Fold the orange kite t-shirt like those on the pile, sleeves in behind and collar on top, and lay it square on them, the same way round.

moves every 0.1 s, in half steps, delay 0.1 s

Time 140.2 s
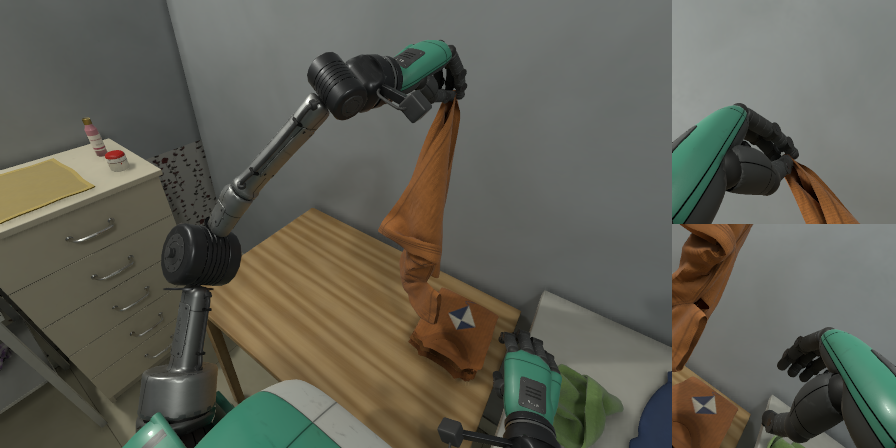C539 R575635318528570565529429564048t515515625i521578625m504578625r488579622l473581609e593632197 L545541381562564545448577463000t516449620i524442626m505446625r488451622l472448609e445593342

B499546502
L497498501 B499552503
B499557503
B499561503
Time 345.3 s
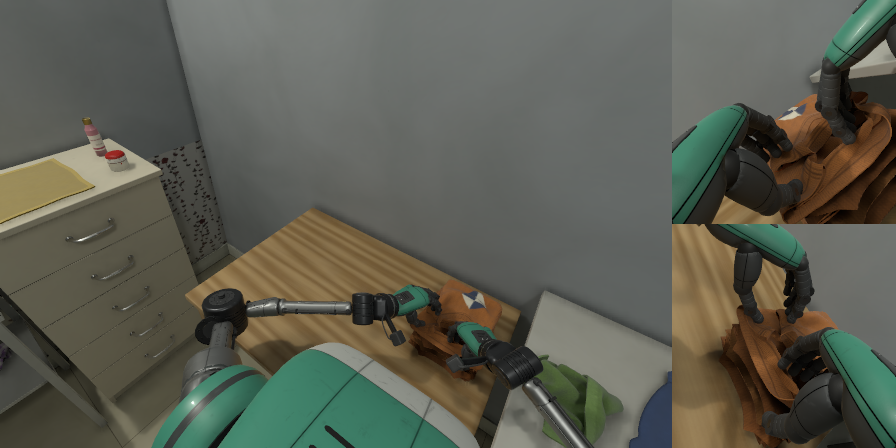C539 R579684348500599514499486599051t514514624i521580626m504580625r487580622l473583609e610653239 L566683373554583510426553459032t515476625i521429626m504429625r487428621l472426609e437665365

R500500500
Lt501501500
R499502502 Lt501502500
R501502503
R502502501
Lt500502500
hold
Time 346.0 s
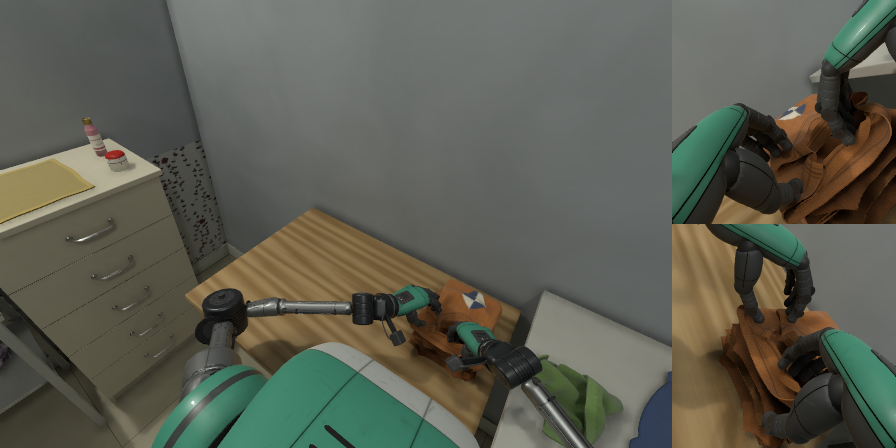C539 R579684348500599514499486599051t514514624i521580626m504580625r487580622l473583609e609653239 L566683373554583510426553459033t515476624i521429626m504429625r487428621l472426609e437665365

Lt500503500
hold
R501500498
R504500493499504502500
R506500490498506503500 Lt500503501
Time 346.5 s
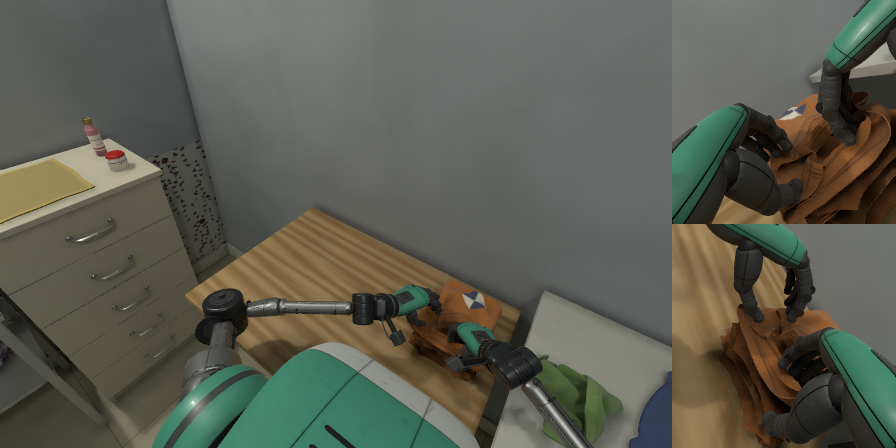C539 R579684348500599514500486599051t514514624i521580626m504580625r487580622l473583609e610653239 L566683373554583510426553459033t515477624i521429626m504429625r487428621l472426609e437665365

R507498488496506503500
R506500490497506501500
R506500490499508502500 L500504500
R504500489498508503500i500499500m500499500r500499500l500499500e503492490
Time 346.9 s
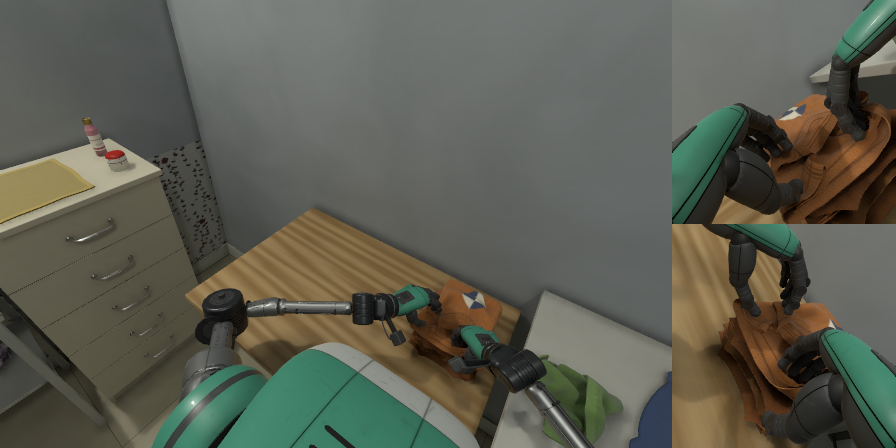C539 R581684345499599512505488599051t514514624i521580626m504580625r487580622l473583609e610653237 L566683373554583510426553459033t515477624i521429626m504429625r487428621l472426609e437665365

R504500489496506503500
R505500491496508503500t501501500 Lt501504501
R505500491499512502500
R504500489501514503500i500499500m500499500r500499500l499499500
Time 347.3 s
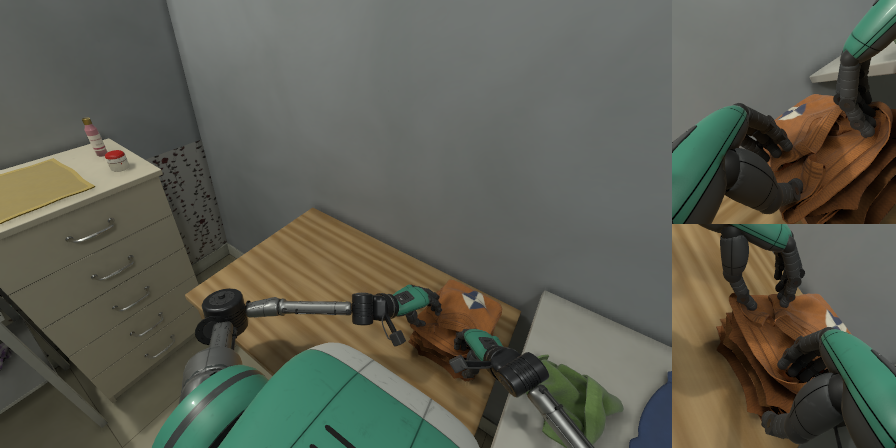C539 R581684343497599510510490599050t515514624i521579626m504579625r487580622l473582609e610652236 L566683373554583510426553459033t515477624i521429626m504429625r487428621l472426609e437665365

R502500488499514502500
R502500488498512503500t500502500r500496500l500497500 Lt500505500
R503502490499514502500t500507500i500496500m500498500r500494500l500494500
R503502490499514502500t500501500i500499500m500499500r500497500l500497500
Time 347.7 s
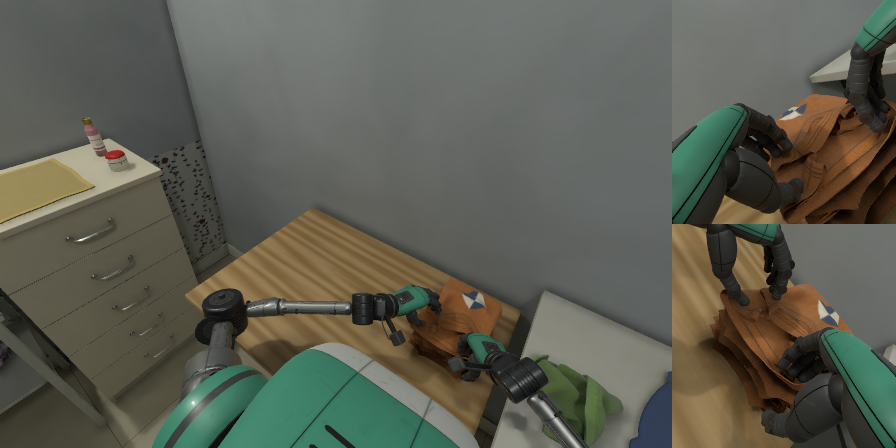C539 R582684341497599511520490597048t515516624i521579626m504579625r487577622l473580609e611652234 L566683373554583510426553459033t515477624i521429626m504429625r487428621l472426609e437665365

R500502491499514502500i500499500m500499500r500502500l500501500
R500502491498514503500t500498500m500499500r500503500 Lt500505501
R500502491498514503500i500499500
R500500491501514503500t500501500m500499500r500499500
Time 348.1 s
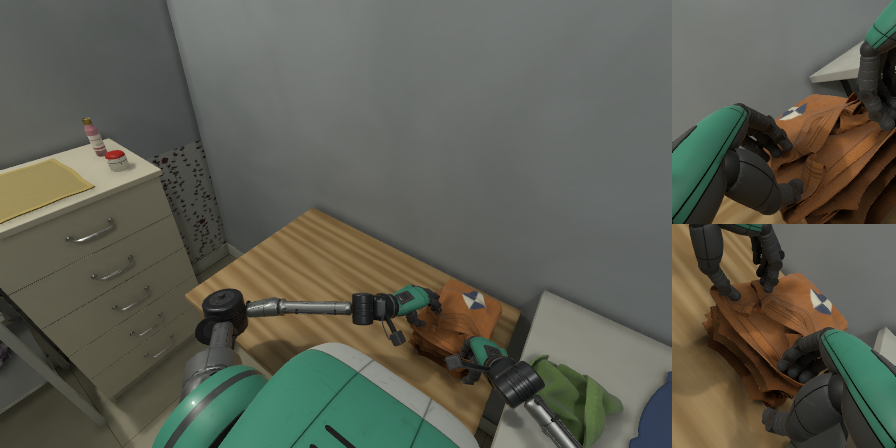C539 R582685339496599510532492594045t515517624i521577626m504577625r487578622l473579610e611652233 L566683373554583510426553459033t515477624i521429626m504429625r487428621l472426609e437665365

R499500493501514503500m500499500r500499500
R499502493499514502500i500499500m500499500l500499500
R498502495499514502500 Lt500506501
R498502495501514503500t500502500i500498500r500496500l500497500
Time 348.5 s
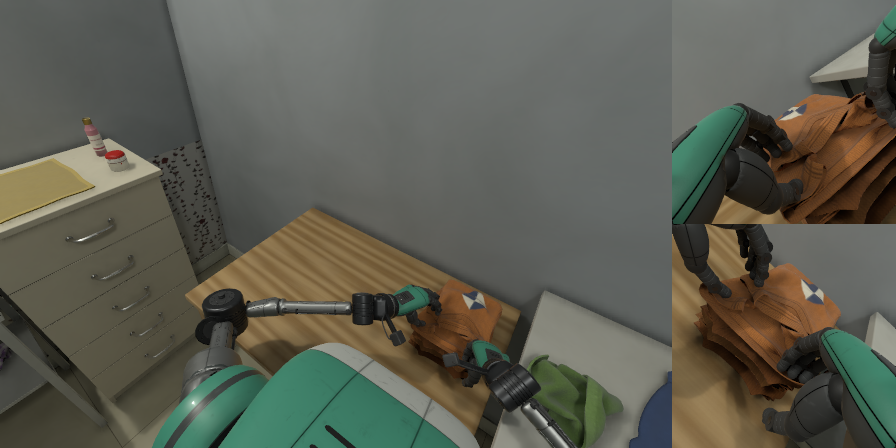C539 R582685337495599511542492590043t515517624i521576626m504576625r487577622l473578610e610652233 L566683373554583510426553459033t515477624i521429626m504429625r487428621l472426609e437665365

R498502495501512503500t500501500i500499500m500499500r500499500l500499500
R500500496499510502500r500499500
R501500498499506502500
Rr500500499 Lt500506500
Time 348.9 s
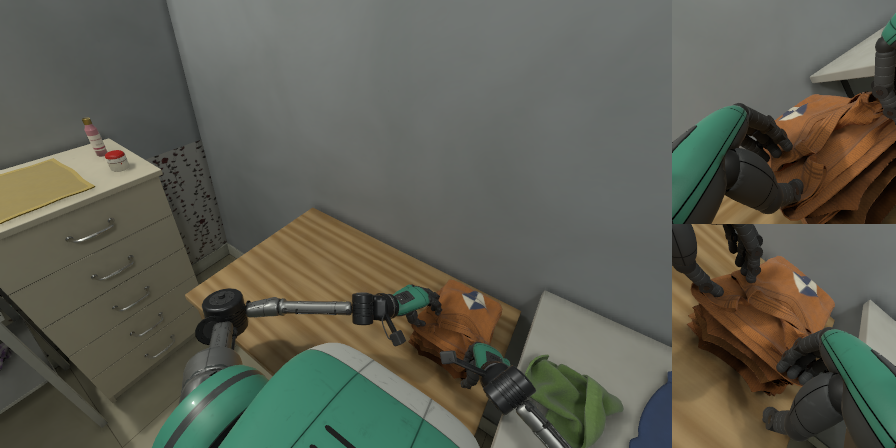C539 R582686336494599511548493587042t515518624i521575626m504576625r487575622l473577610e610653233 L566683373554583510426553459033t515477625i521429626m504429625r487428621l472426609e437665365

hold
hold
R501492498501500498500
R499484497504500497500
R498480499504500497500 Lt500506501
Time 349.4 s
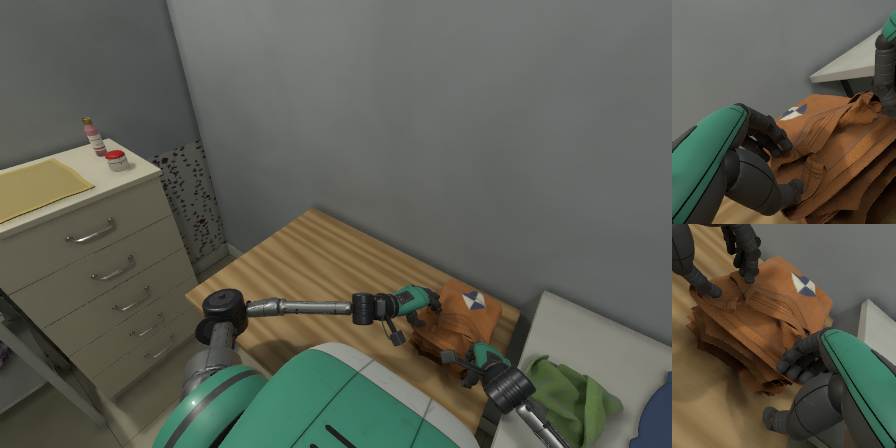C539 R582685336495599512548492587042t515519624i521575626m504575625r487576621l473577610e610652233 L566683373554583510426553459034t515477624i521429626m504429625r487428621l472426609e437665365

R499480502504500497500
R499480502504500497500r500500501
R499480502504500497500
R499480502504500497500e501488498
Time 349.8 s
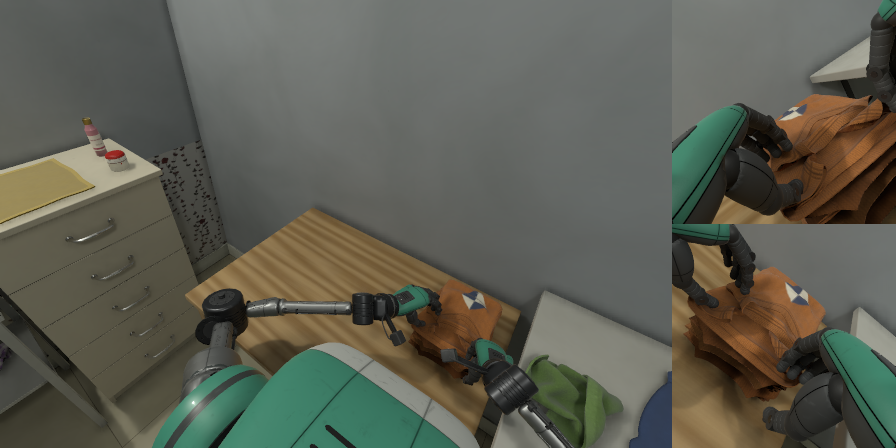C539 R582680336497599515548488587041t515519624i521575626m504575625r487576622l473577610e611651233 L566683373554583510426553459034t515477624i521429626m504429625r487428621l472426609e437665365

R499480502504500497500
R502478505505500498500
R504478509505500498500 L500504500
R507478516506500497500
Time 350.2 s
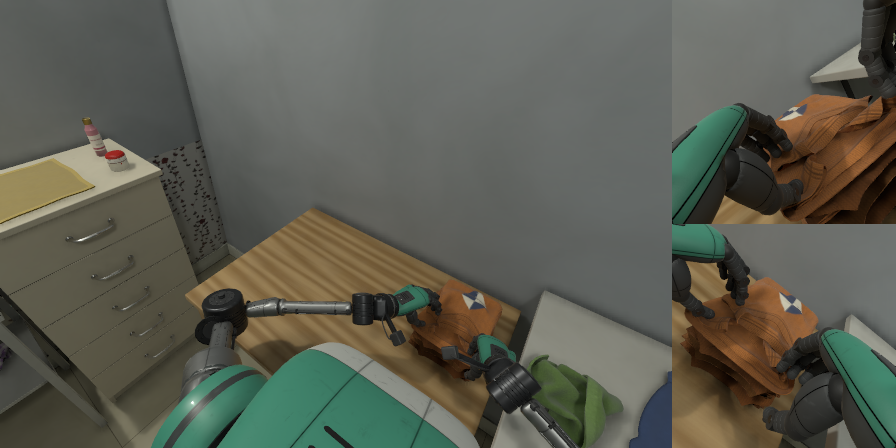C539 R582675338498598519548484586041t515519624i521575626m504575625r487576622l473577610e611649233 L566683373555583510426553459034t515477624i521429626m504429625r487428621l472426609e437665365

R511478522506500497500 Lt500506501
R515478527506500497500
R517476530506500497500
R517476535506500497500
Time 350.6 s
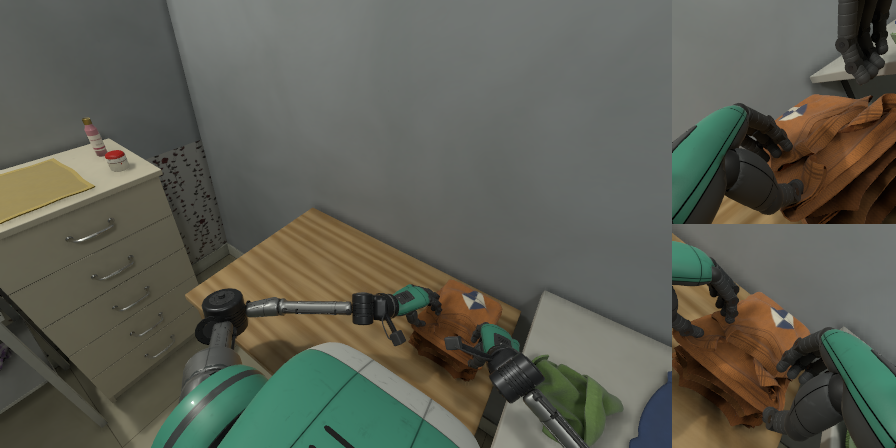C539 R585671342501597523548480586041t515519624i521575626m504575625r487576622l473577610e611649235 L566683373554583510426553459034t515478624i521429626m504429625r487428621l472426609e437665365

R517478535506500497500
R511486522504500497500
hold
hold
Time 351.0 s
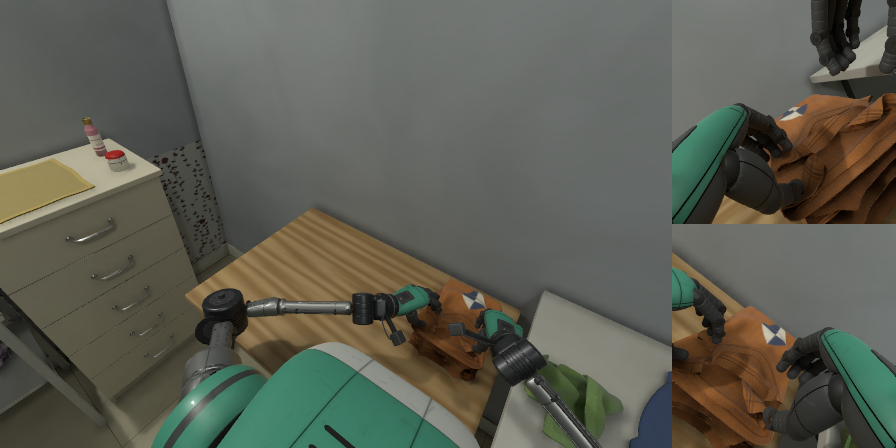C539 R588667348502597526547476585041t515519624i521575626m504575625r487576622l473577610e610648240 L566683373554583510426553459034t515478624i521429626m504429625r487428621l472426609e437665365

hold
R505504503505502496500t500501500i500499500m500499500 L500498500
R511506504511504492500r500499500l500499500 L500494500502498501500
R513508505512504491500t500505499i500497499 L500490500503498499500
R511508504512504491500t499500500i500499500r500498500 L501488498501498498500t499504500
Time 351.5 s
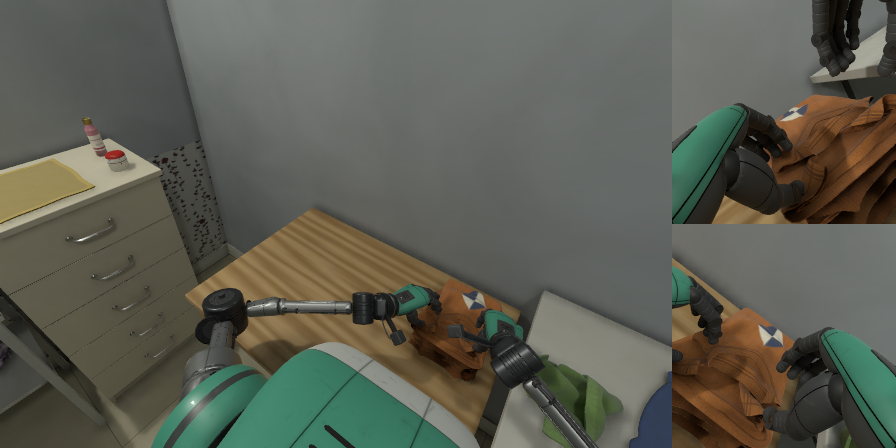C539 R589668349506595529548472583040t515519624i521574626m504575625r487575622l473577610e610649239 L566682373554583511426553459036t515479625i521429626m504429625r487428621l472426609e437665365

R511510504512504491500t500504500i500497500m500498500l500499500e502504488 L500490500501498498500t499502500
R510512503512502491500t500499500i500501500m500499500l500499500 L502490501503498499500t500497500
R510512503512504491500t500504500i500498500m500498500 L502492501503498499500t500495500
R507512504512504491500t500499500i500499500m500499500r500499500l500499500 L503494499501498498500t500495499
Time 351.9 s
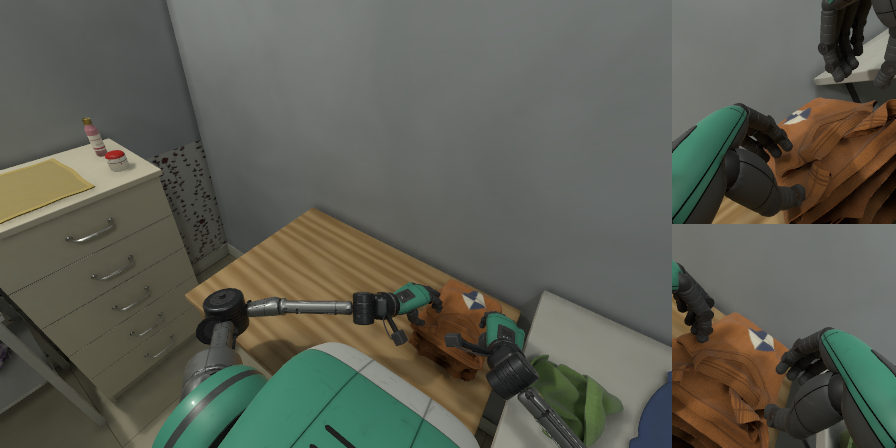C539 R592670350514591538547460579036t515522624i521573625m504573625r487574622l473576609e610651236 L567680374555583513427555458037t515481625i521429626m504429625r487428621l472426609e438665365

R506512501512504491500i500499500 L503498499501498498500
R504514500512504491500t500499500r500499500l500499500 L502498501501496498500m500501500r500501500
R504516500511504492500m500499500l500499500 L502498501504496497500
R503516502508502493500t500501500i500499500r500499500l500498500 L503500502504498497500i500501500
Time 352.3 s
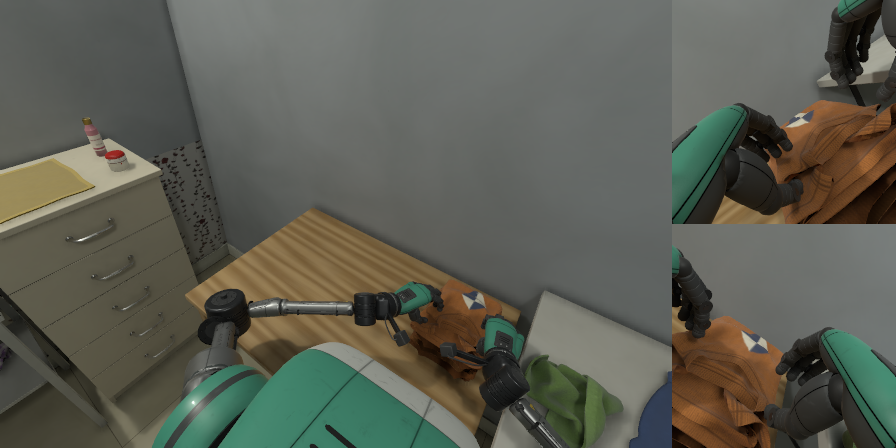C539 R593673351521586546546450573035t515522624i521571625m504572625r487573622l473575609e610655234 L567679374556582515429556457033t515477624i521429626m504429625r487428621l472426609e439666365

R502518501507504492500t500504500i500498500 L505504503504498497500
R501522498507504492500t500501500i500499500m500499500r500498500 L507506504502496497500l500501500e505504498
R501522498507504492500t500502500i500499500m500499500r500494500l500495500 L507506504503496495500t500499500
R502520501507504495500t500499500r500499500l500499500 L508504502
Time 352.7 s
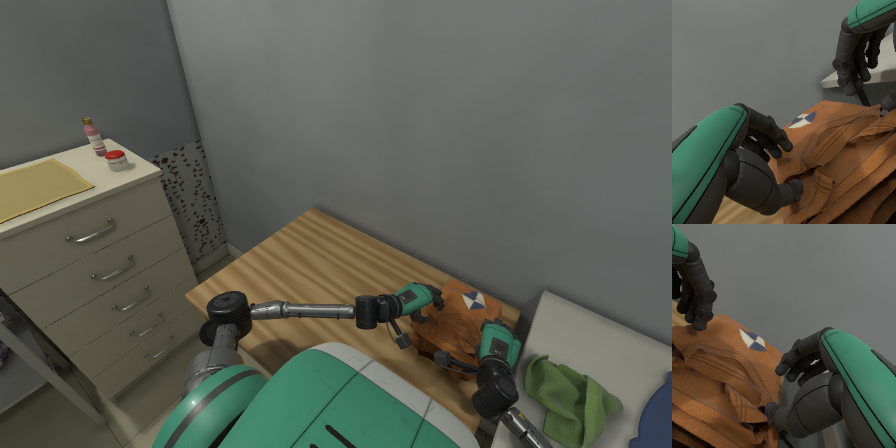C539 R594677351527583550545444569031t515524624i521570625m504571625r488571622l473573609e609658234 L569680375557580518431559457032t515477624i521430626m504429625r487429621l472427609e440667364

R502518501507504495500 L507506504504496497500
R502514501506504494500 L506504506504496497500
R503510504503502495500 L507504504502498497500
R504508505 L507504504
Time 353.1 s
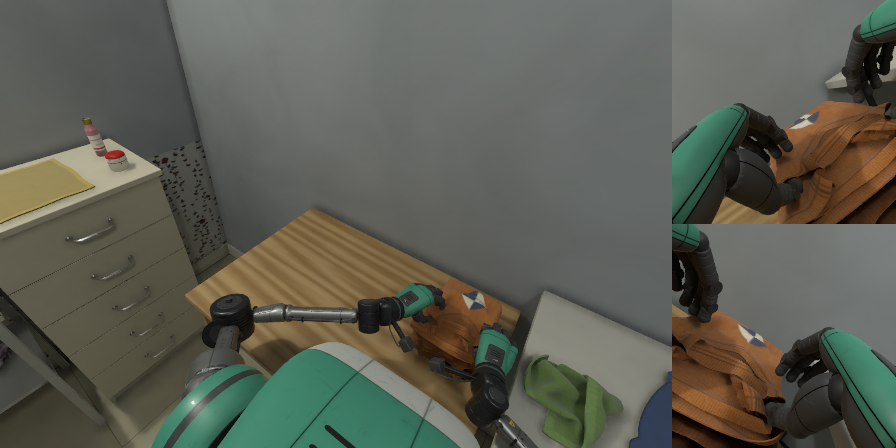C539 R594680351531579553544439565032t515523624i521570625m504570625r487570622l473572609e608661234 L570681376558578521434561457032t515476624i521430626m504429625r487429621l472427609e441670364

R506506506 L507504504
R507504508 L507502504
R507502508 L506500506
R507500508 L508500507
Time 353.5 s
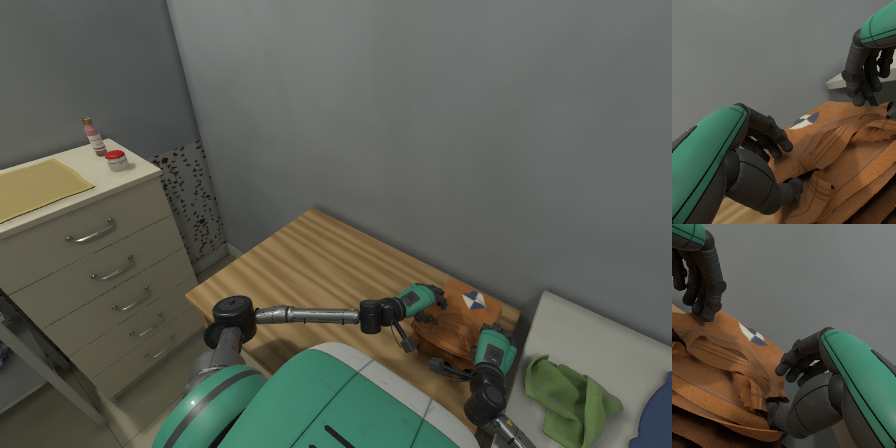C539 R596682353532579553544439566031t515523624i521570625m504570625r487570622l473572609e608661235 L571682376559578521434562457032t515476624i521430626m504429625r487429621l472427609e442670364

R507500508 L509500505
R507500508t500500501 L509500505
R506500510 L508500507
R508500511 L506500506
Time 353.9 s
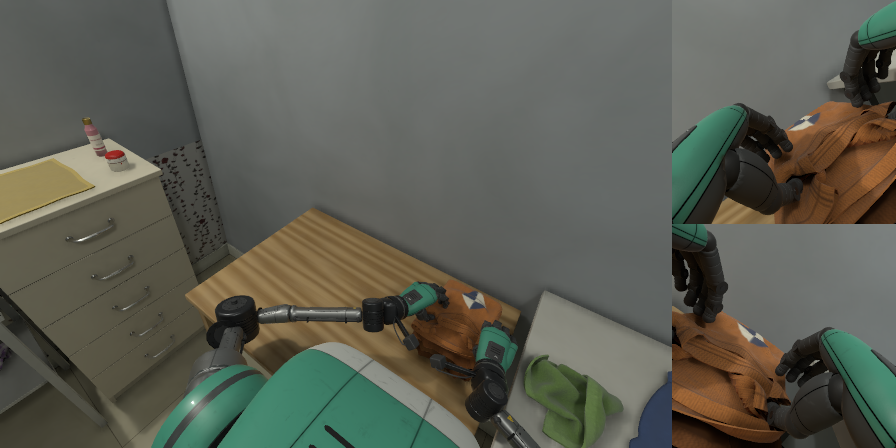C539 R597682355532579552544439566031t515524625i521570625m504570625r487570622l473572609e608661236 L573682378559578521434562457032t515476624i521430626m504429625r487429621l472427609e444670364

R509502509 L507500504
R507502508 L509500505
hold
R503500504
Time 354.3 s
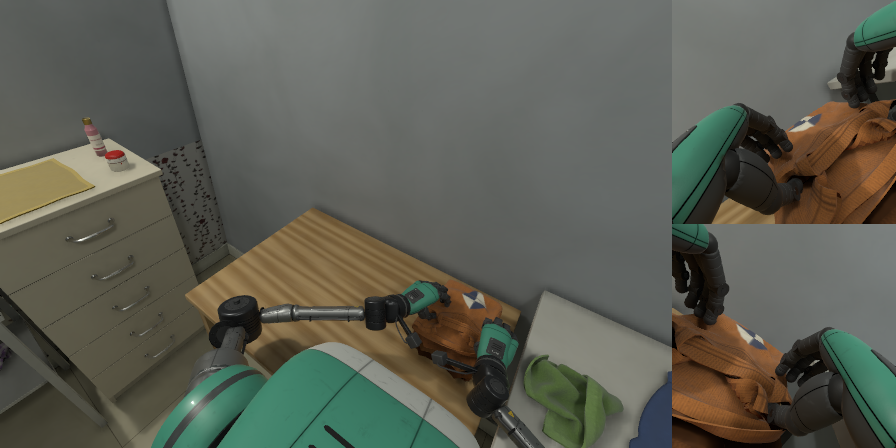C539 R598682357532579552544439566031t515524625i521570625m504570625r487570622l473572609e608661237 L575682379559578521434562457032t515476624i521430626m504429625r487429621l472427609e446671364

Rt499499499 L500498500
hold
hold
hold
Rt500501500r500496500l499496500 Lt500499500i500502500m500501500r500505500l500504500
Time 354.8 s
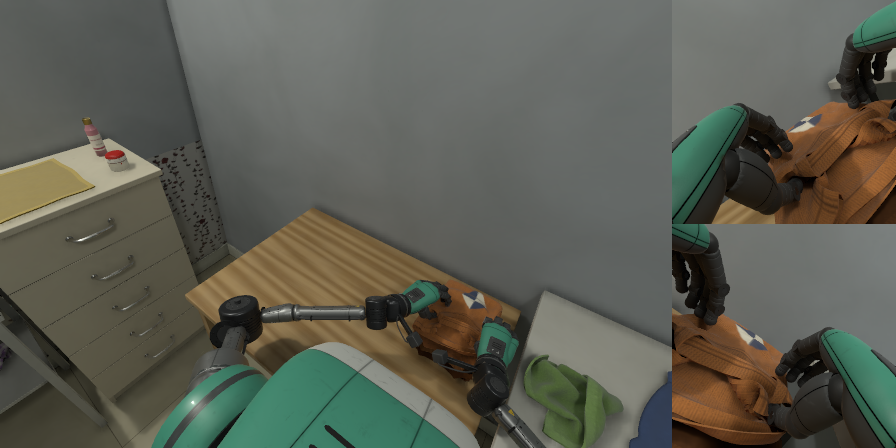C539 R599682357532579552544439566031t515524624i521570625m504570625r487570622l473572609e608661237 L575682379559578521434562457032t515476624i521430626m504429625r487429621l472427609e446671364

R498502499t501506499i500497499m500498499r500495500l499495500 L498500499t501493499i500504499m500502499r500507500l500506500
Rt500499500i499500500m500499500r500498500l500498500 Lt501488498i500507499m500504499
Rt500504500i500498500m500498500r500497500l500497500 Lt501487497i500507498m500504499l501504500
Rt500499501i500500501r500502500l500502500 Lm500504500r500502500l501503500
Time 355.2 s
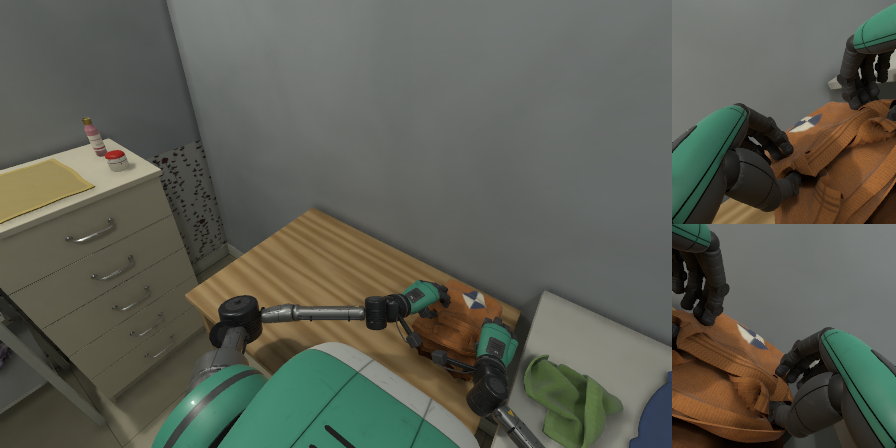C539 R598682357532579552544439566027t515526624i521569625m504569625r487566622l473568609e608662237 L575682379559578521434562457016t516466622i521437624m504433624r487436621l472433609e445671364

Rt500502500i500499500r500498500l500498500 Lt500498500i500502500r500503500l500503500
Rt500500501i500499500m500498500r500501500l500501500 Lr500503500l500503500
R499500497t500502500i500498500m500499500r500496500l500496500 L498500499t499503501r500503500
Rt500507498i500496499m500498499 L498502499t500498500i500503500m500502500r500503500l500503500
R499500497t500501500i501500500m500500501r500499500l500499500 L497502498t500499500i500502500
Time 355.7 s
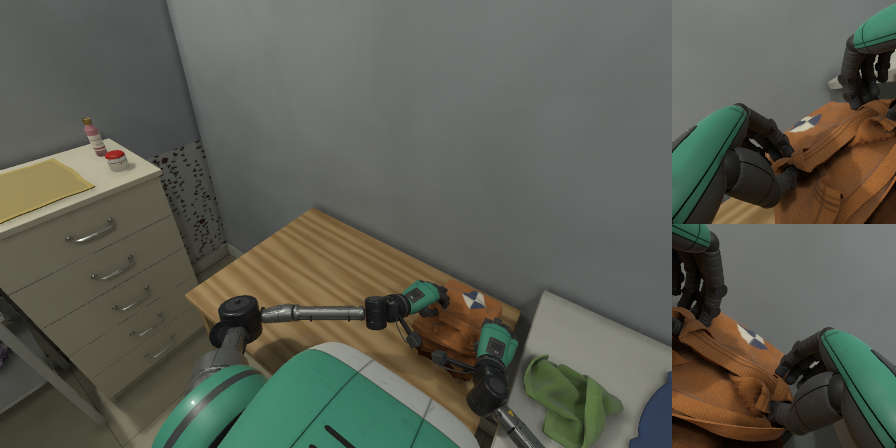C539 R598682357532579553544439566024t515528624i521567625m504567625r487566622l472567610e608662237 L575682379559578521434562457012t516464622i521439624m504435625r487439621l473437609e445671364

R499502497t500504500i500499500m500499500r500498500l500498500 L497502498t500494498i500504499m500503499
R497502496t501507499i500497500m500498500 L497500498i500504499m500503499r500502500l500502500
Rt501513496i499493498m500496498e503494499 L497502498t500494498
R497500496i500493499m500496499r500498500l500498500 L497502498m500502500
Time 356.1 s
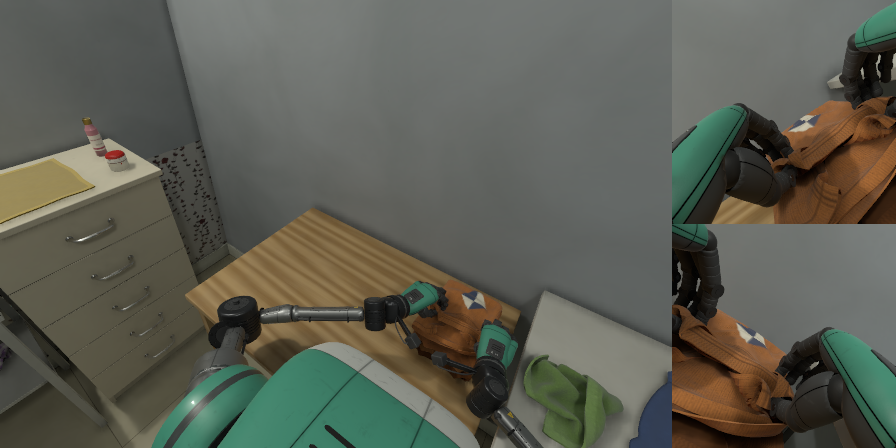C539 R598683356532579553544439566014t516535623i521564625m504565625r487562622l472564610e608661237 L574682378559578521434562457004t516460621i521443624m504439624r487442621l472440609e445671364

R497500496t500507498i500495499m500497499r500498500 L497502498i499502499
Rm500498500 L497500498t500497500i499503499m500502500r500501500l500501500
R499500497m500498500r500498500l500498500 L497500498
R497502496t500503499i500497499m500498500 L497500498r500501500
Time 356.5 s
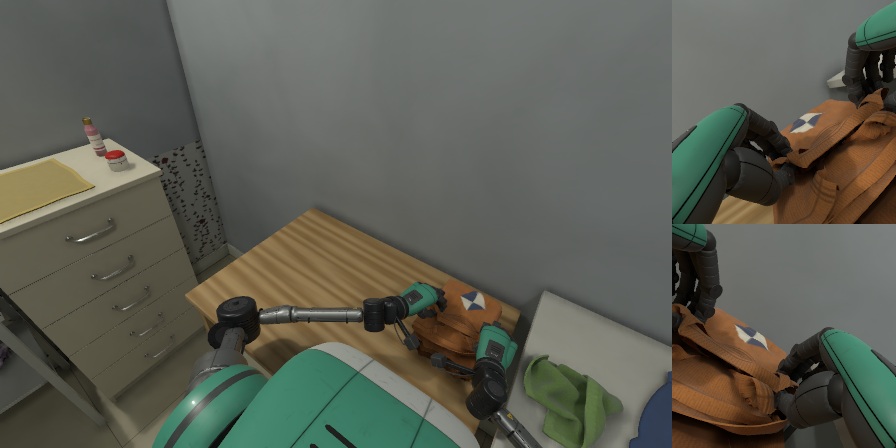C539 R598683355532579553544439566003t516542621i521560624m504562624r487560622l473562610e608661236 L573683378559578521434562457002t516458621i520443624m504441624r487443621l472441609e444671364

R497502496t500504499i500496499m500498500r500498500l500498500 L497502498t501496499i500504499m500502500r500502500l500502500
Rm500498500 L497502498i500505499
R499500497l500499500 Lt501496499
Rt500504499i499495499m500498500r500498500l500498500 Lt501495499m500502500r500501500
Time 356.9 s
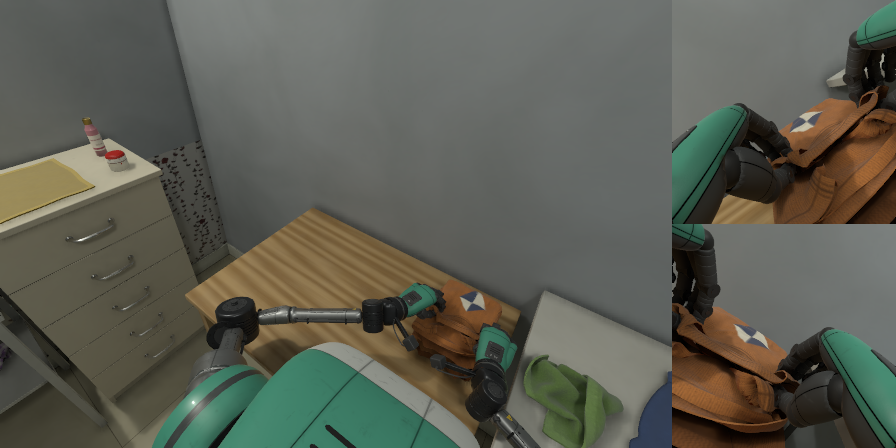C539 R597683355532579553544439566002t516543621i521560625m504560624r488558622l473560610e608661236 L573683378559578521434562457000t516458622i521443624m504442624r487445622l472443609e443671363

Li500505499l500501500
Rt500505498m500498499 Lt501494498i500506498r500501500
Ri500494498m500497499l500499500 L498500499t501494498i500507498m500502499r500502500l500502500
R498500499t501506498r500499500 Lt501493498m500503499
hold
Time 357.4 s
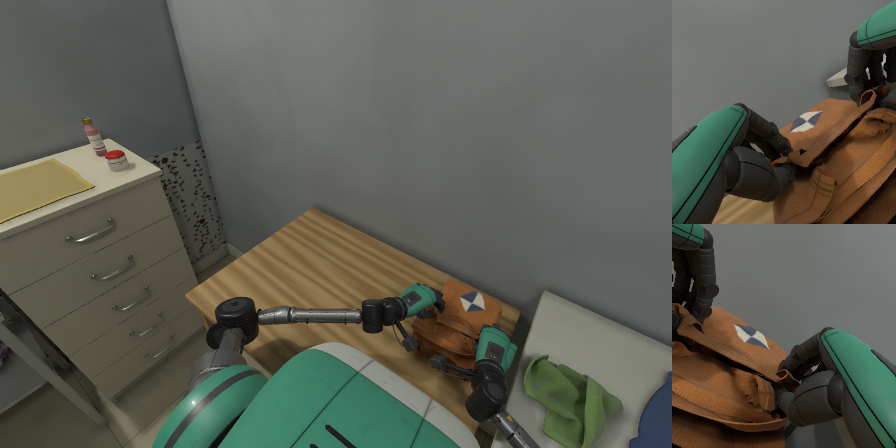C539 R597683355532579553544439566001t516543621i521559625m504559624r488556622l473558610e608661236 L573683378559578521434562457000t516458622i521443625m504444624r487447622l472445609e443671363

hold
Li499508498r500501500l500501500
hold
R498496499l500499500 L498496499t501492497m501502499r500501500
R498492499503500499500 L497492498m501503499r500501500l501501500
R499488497 L497488498501502498500i500508497
R497488496503500499500 L497486496502502497500
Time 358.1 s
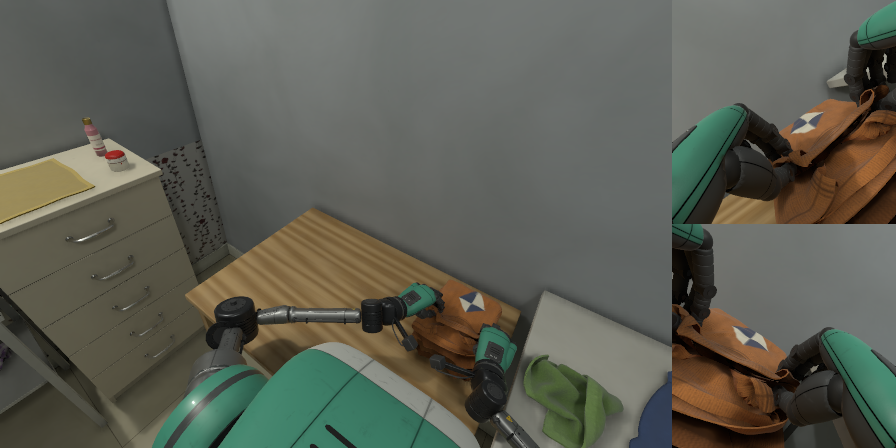C539 R597682354532578553544438565001t516543622i521559625m504559624r488555622l473557610e608661235 L572682377559578521434562458000t516458623i521444625m504445624r487449622l473447609e443671364

R497486498 L497484496
R497486498502500497500 L497484496501502498500
R497486498 L499486497501502498500
R497490496503500499500 L498490499
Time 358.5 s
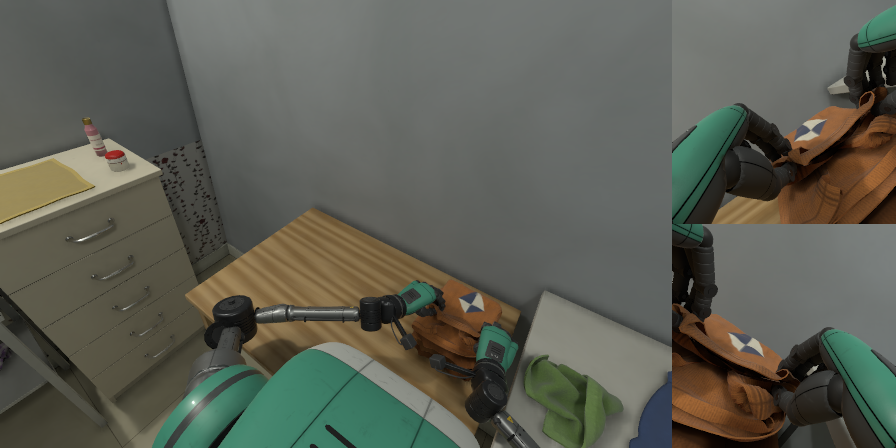C539 R596679354533577554543436564001t516543622i521559625m504558624r488555622l473557610e608661235 L572679377561576521435564459000t516458623i521444625m505445624r487449622l473447609e442670364

R499494497 L498494499501500498500
hold
hold
hold
R497498498 L497500496
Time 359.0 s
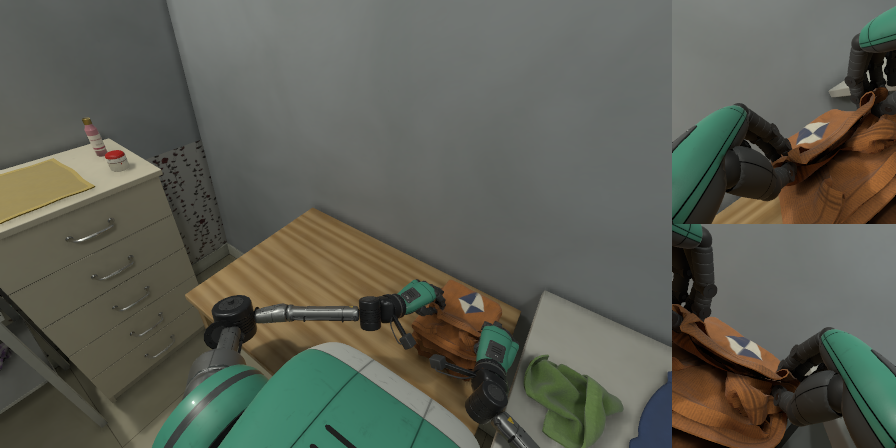C539 R596679354533577555543436563001t516543622i521559625m504558624r488555622l473557610e608661235 L572678377562576522435564459000t516458623i521444625m505445624r487449622l473447609e442670364

R494500494 L494500494
R492500493 L492500493
R493500492501500498500 L492500493
R493500492 L493500492501500498500
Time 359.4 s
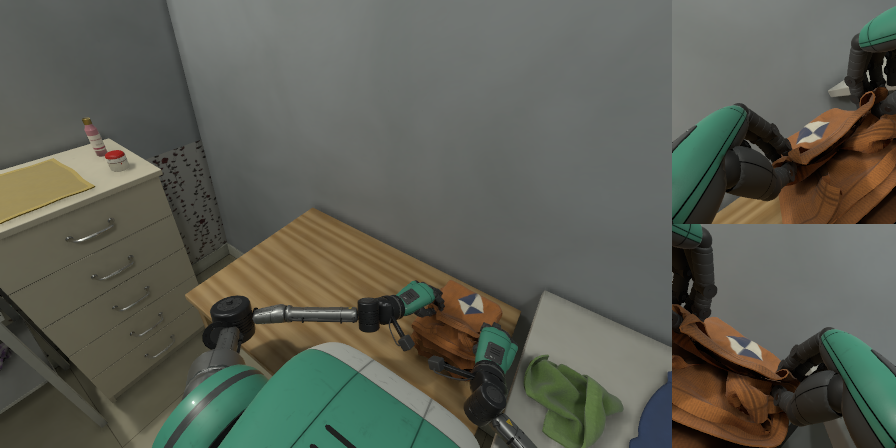C539 R595679353533576555543436563001t516543622i521559625m504558624r488555622l473557610e608661235 L571679376562576522435564459000t516458623i521444625m505445624r487449622l473447609e441670364

R495502493 L493500492
R494500494 L492500493e493494501
R492500493 L492498493
R492500493 L493498492
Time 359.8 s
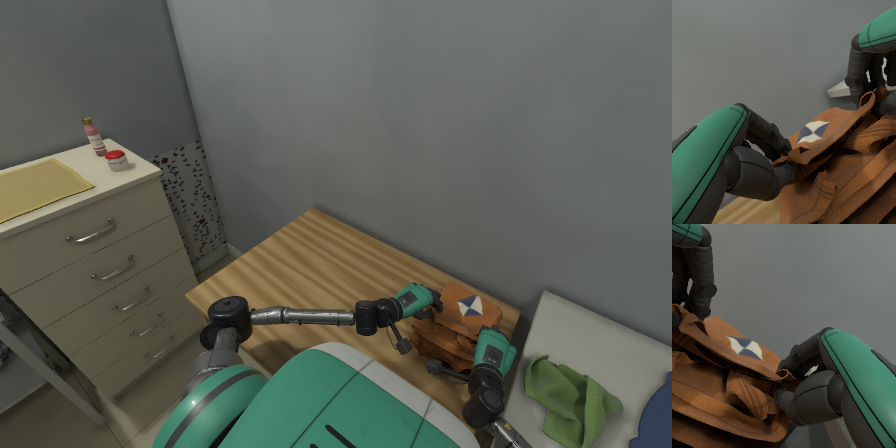C539 R594679352534576556543435563001t516543622i521559625m504558624r488555622l473557610e608661234 L569679374562575522436565460000t516458623i521444625m505445624r487449622l473447609e439670363

R493500492501500498500 L493500492
R495500493 L492500493503500499500
R495500493 L492500493
R496500495
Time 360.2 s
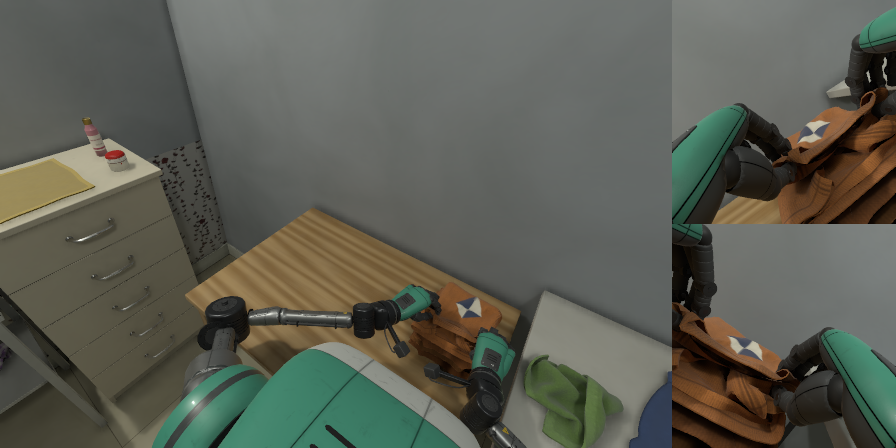C539 R593679350534576556542435563001t516543622i521559625m504558624r488555622l473557610e608662233 L568679373562575523436566460000t516458623i521444625m505445624r487449622l473447609e438670363

hold
hold
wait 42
R497502498 L497502496
R495504497 L496504495
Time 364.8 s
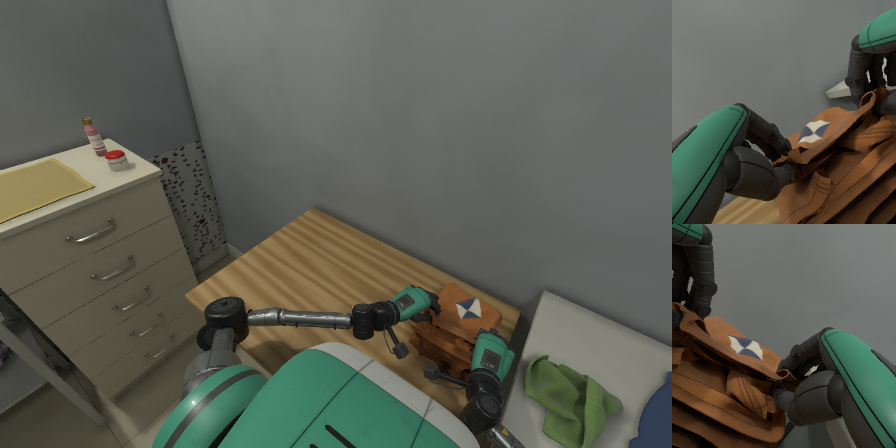C539 R592679350534576556542435563001t516543622i521559625m504558624r488555622l473557610e608662233 L567679372562575523436566460000t516458623i521444625m505445624r487449622l473447609e437670363

R496504495 L494504494
R496502495 L494504494
R496504495 L494504494
R496504495 L494504494
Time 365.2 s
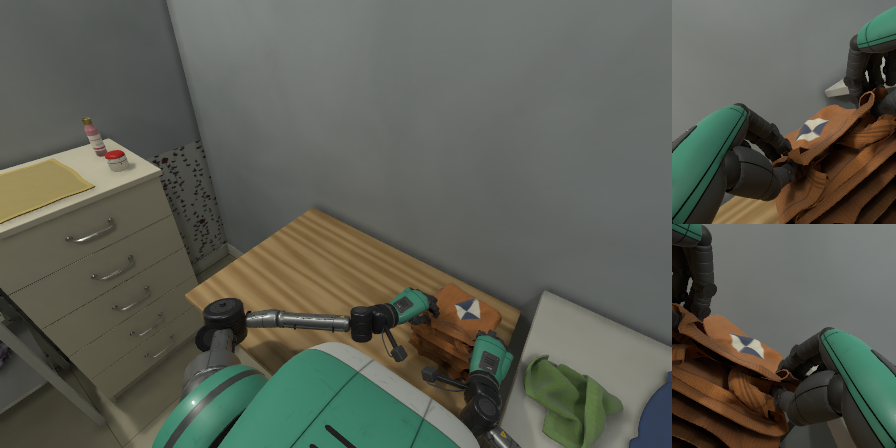C539 R591680349534576556542435563001t516543622i521559625m504558624r488555622l473557610e608663232 L567680371562575523436566460000t516458623i521444625m505445624r487449622l473447609e437671362

R496504495 L494506494
R496504495e501496498 L496506495
Re501494498
Ri500493498
